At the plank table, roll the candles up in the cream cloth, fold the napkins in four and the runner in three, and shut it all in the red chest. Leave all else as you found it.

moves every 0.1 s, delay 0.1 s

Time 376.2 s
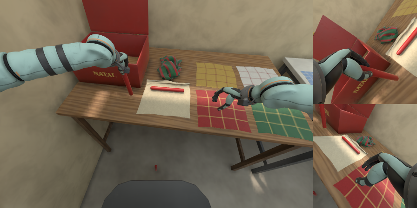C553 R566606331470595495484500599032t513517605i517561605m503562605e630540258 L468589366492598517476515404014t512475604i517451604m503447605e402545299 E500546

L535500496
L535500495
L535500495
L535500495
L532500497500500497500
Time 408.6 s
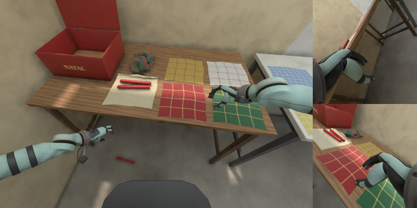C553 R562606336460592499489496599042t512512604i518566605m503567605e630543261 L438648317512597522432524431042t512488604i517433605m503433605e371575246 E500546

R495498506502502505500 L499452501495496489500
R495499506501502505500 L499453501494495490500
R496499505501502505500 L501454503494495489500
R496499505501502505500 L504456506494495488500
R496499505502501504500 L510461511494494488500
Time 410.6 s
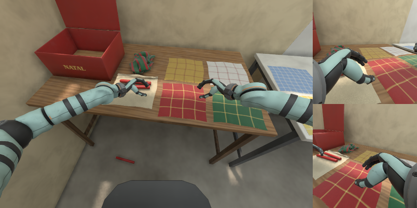C553 R552607351432572513505487599042t512512604i518566605m503567605e626560266 L490614363582558501490516402042t512488604i517433605m503433605e401583286 E500546

R498498500 L507501507499498497500
hold
L499498499
hold
L500499499
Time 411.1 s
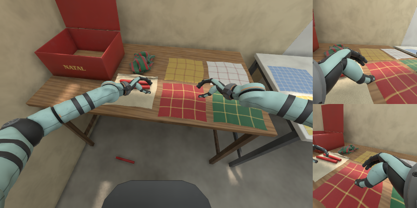C553 R552607351431571514506487599042t512512604i518566605m503567605e626561266 L492615365583556502492515401042t512488604i517433605m503433605e404584288 E500546

hold
R499498499 B501503500
B505513500
B510526500
B514537500
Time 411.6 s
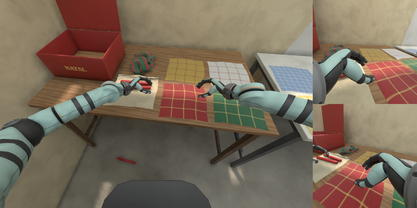C553 R550607352431571514506486599042t512512604i518566605m503567605e623561268 L491614365583556502492516402042t512488604i517433605m503433605e401584289 E500546

B517547501
B519553501
B520554500
B519552500
B516546501
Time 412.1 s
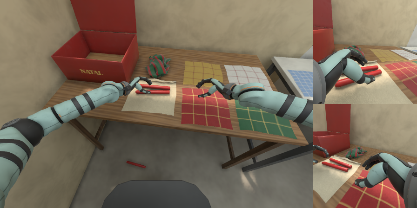C553 R552607351432572514506487599042t512512604i518566605m503567605e627561266 L493615365583556502492515401042t512488604i517433605m503433605e405584288 E500546

B513536501
B510525500
B505512500
hold
hold
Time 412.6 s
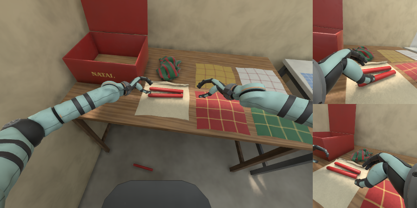C553 R552607351432572514506487599042t512512604i518566605m503567605e627561265 L493615365583556502492515401042t512488604i517433605m503433605e406584287 E500546

hold
hold
hold
L500505503500499500500
L504511505500497500500
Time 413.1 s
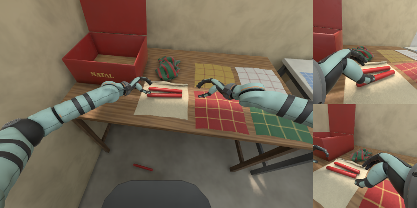C553 R552607351431572514506487599042t512512604i518566605m503567605e626561266 L493616366583556502493515401042t512488604i517433605m503433605e405585288 E500546

L507515506501496500500
L506519508501496500500
L504522507500497500500
L503523504500498500500
L501518501
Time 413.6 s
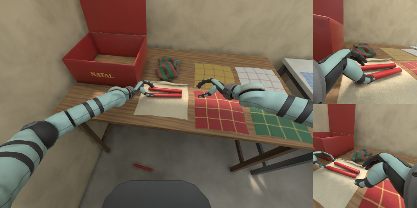C553 R552607351431571514506487599042t512512604i518566605m503567605e626561266 L496628370583555507498516401042t512488604i517433605m503433605e413589289 E500546

L500511499
L500504498
L499500498
hold
hold
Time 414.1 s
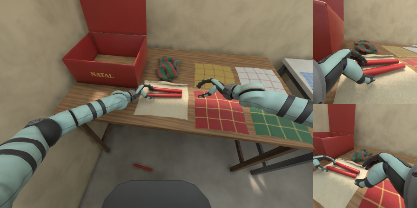C553 R552607351431571514506487599042t512512604i518566605m503567605e626561266 L496631370583556508498516401042t512488604i517433605m503433605e414588290 E500546

hold
hold
L500497498
L500496497
hold
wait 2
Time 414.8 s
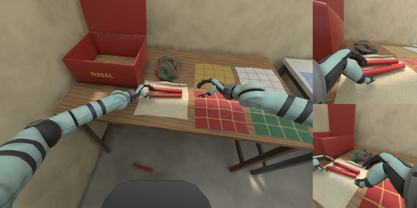C553 R552607351431571514506487599042t512512604i518566605m503567605e626561266 L496631370583556508498516401042t512488604i517433605m503433605e414589290 E500546

L500499498
L501501498
L501502498
L501503498
L501504498
L501503498
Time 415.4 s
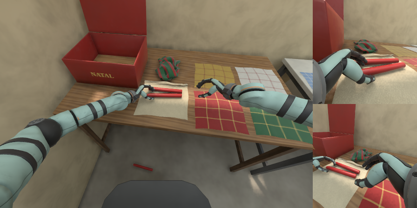C553 R552607351431571514506487599042t512512604i518566605m503567605e626561266 L496633370583556508498516401042t512488604i517433605m503433605e415588291 E500546

L500501498
L500500498
hold
hold
Lt501498500i500502500m500501500
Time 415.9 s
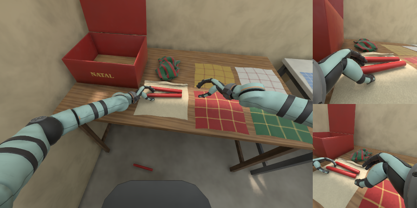C553 R552607351431571514506487599042t512512604i518566605m503567605e626561266 L496634370583556508498516401042t512488604i517434605m503433605e415588292 E500546

Lt501494500i500505500m500505500
L500499498
Li500505500m500505500
Lt500496500i500505500m500505500
Li500505500m500505500
Lt500497500i500505500m500505500
